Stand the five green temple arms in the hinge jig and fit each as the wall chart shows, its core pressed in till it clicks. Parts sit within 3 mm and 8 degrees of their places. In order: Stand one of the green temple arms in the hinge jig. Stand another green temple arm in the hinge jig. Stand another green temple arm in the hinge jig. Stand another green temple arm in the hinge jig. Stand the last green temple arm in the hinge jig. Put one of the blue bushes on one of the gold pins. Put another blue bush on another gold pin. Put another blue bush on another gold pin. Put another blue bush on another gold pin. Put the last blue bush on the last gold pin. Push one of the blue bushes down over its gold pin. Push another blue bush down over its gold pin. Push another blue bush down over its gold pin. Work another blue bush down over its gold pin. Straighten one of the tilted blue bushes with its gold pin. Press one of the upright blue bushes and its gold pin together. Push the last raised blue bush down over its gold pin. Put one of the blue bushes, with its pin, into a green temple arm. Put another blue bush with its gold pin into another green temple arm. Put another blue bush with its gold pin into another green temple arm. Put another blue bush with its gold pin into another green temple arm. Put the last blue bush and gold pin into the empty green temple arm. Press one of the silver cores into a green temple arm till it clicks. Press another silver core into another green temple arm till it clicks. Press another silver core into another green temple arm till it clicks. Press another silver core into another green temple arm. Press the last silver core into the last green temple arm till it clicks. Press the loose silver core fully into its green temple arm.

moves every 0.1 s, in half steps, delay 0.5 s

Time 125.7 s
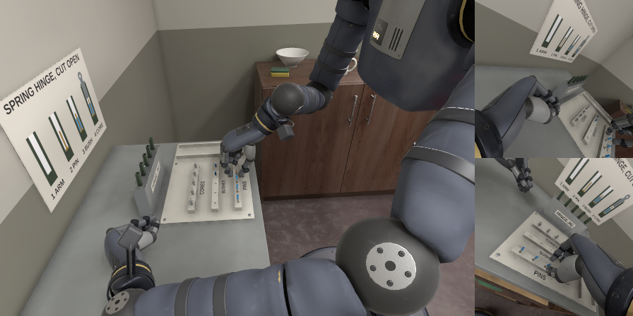C536 R495613395491600500401491495004t515533625i516560625m506544574r490540566l479539559e558595466 L455608349530534589595500468000t514461623i522452625m504451625r488449622l472447610e537567296

R477502513
R490502509
hold
R500500500
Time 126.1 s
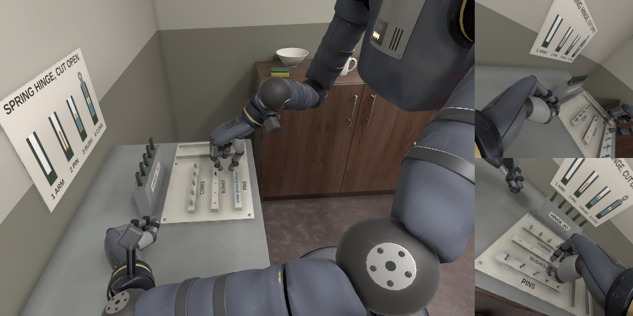C536 R486612400491600500401491495004t515533625i516560625m506544574r490540566l479539559e553593469 L455608349530534589595500468000t514461623i522452625m504451625r488449622l472447610e537567296

hold
hold
hold
R500504500
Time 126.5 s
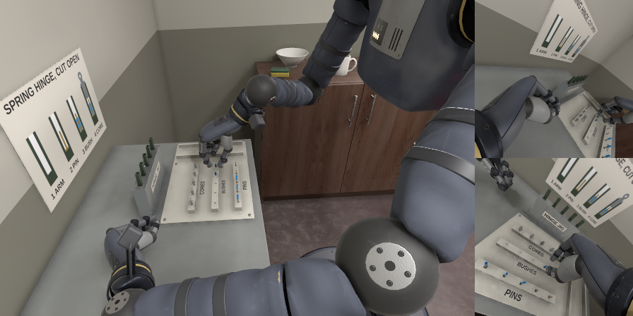C536 R482612403491600500401491495004t515533625i516560625m506544574r490540566l479539559e552592470 L455608349530534589595500468000t514461623i522452625m504451625r488449622l472447610e537567296

R500510500
R500516500
R502520500e502500508
R502520500
R500516500
R500512500
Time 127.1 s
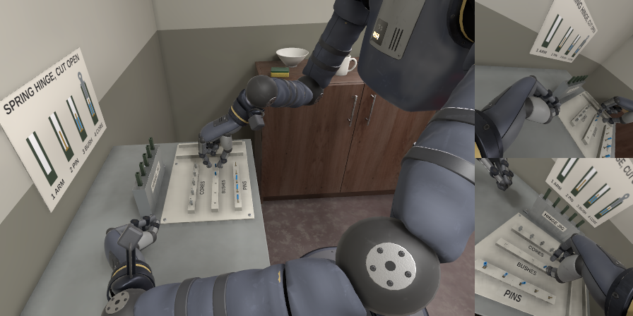C536 R482613403491600500401491495004t515533625i516560625m506544574r490540566l479539559e552592470 L455608349530534589595500468000t514461623i522452625m504451625r488449622l472447610e537567296

R500506500
hold
hold
hold
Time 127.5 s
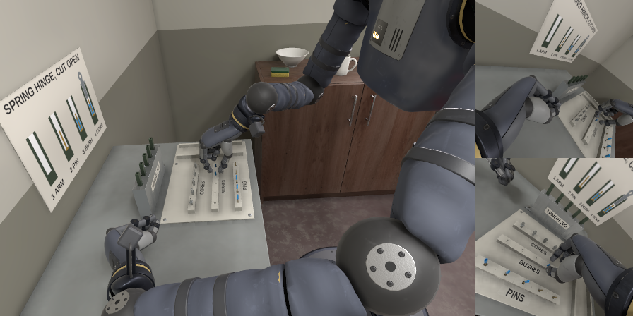C536 R482618403491600500401491495004t515533625i516560625m506544574r490540566l479539559e553592471 L455608349530534589595500468000t514461623i522452625m504451625r488449622l472447610e537567296

hold
hold
R498500500
R498500502
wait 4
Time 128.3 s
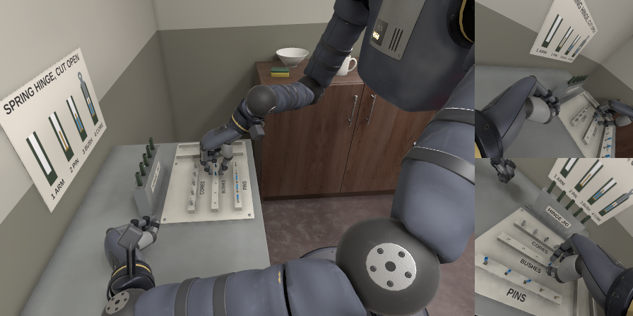C536 R482618403491600500401491495004t515533625i516560625m506544574r490540566l479539559e553592471 L455608349530534589595500468000t514461623i522452625m504451625r488449622l472447610e537567296

hold
Rt500506500i500496500
hold
Rt500506500i500496500
Rt500505500i500496500
Rt500505500i500495500
Rt500503499i500498499
Rm500500499r500500499l500500499 Li500498500
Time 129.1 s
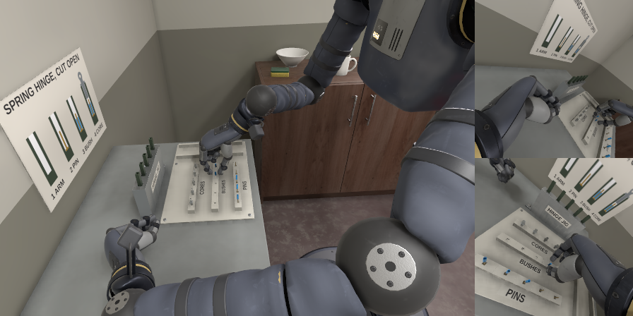C536 R482618403491600500401491495000t515536625i516558625m506544574r490540566l479539559e553592471 L455608349530534589595500468000t514461623i522452625m504451625r488449622l472447610e537567296

Rm500500498
hold
Rr500500499
hold
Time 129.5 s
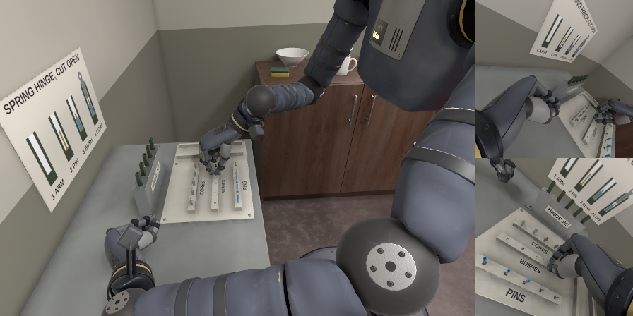C536 R482618403491600500401491495000t515540625i516556626m506544574r490540566l479539559e553592471 L455608349530534589595500468000t514461623i522452625m504451625r488449622l472447610e537567296

R500496500
R502492500
R510486499
R522482501
